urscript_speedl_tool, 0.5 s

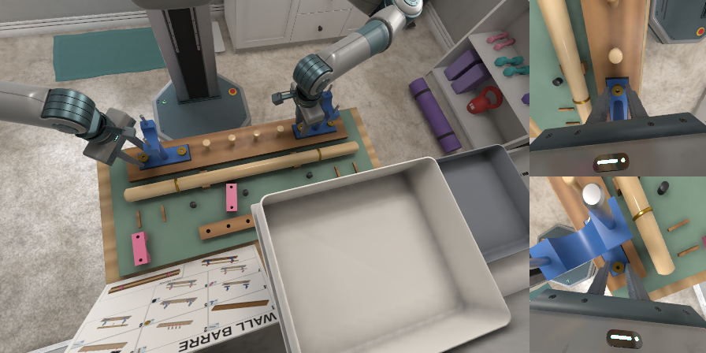R -288 704 274, 16 99 4, -35 10 -93, 36. L 205 704 406, 17 99 4, -35 2 93, 35. Base. Camera 772, 11 95 30, 99 -11 0

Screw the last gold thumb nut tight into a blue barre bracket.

speedl(in_tool([-0.001, 0.001, 0.000, 0.00, 0.01, -0.01]), a=5) # right
rq_move(184) # right
speedl(in_tool([0.000, 0.000, 0.000, 0.00, 0.00, 0.00]), a=5) # left
rq_move(185) # left
set_base([0.000, 0.000, 0.000])
